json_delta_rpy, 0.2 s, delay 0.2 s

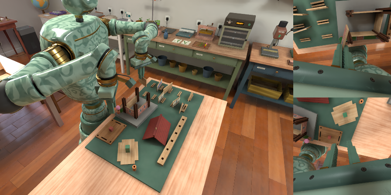R 374 -360 277, -1 0 -100, 24 -97 0, 24. L 387 -8 208, -1 0 -100, -60 -80 0, 3. Base. Camera 619 -767 710, -19 74 -64, 97 26 1

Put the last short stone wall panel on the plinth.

{"left": {"position": {"x": 0.3, "y": -5.3, "z": -12.1}, "rotation": {"roll": -0.1, "pitch": -0.5, "yaw": 3.3}, "grip": 0.00}}
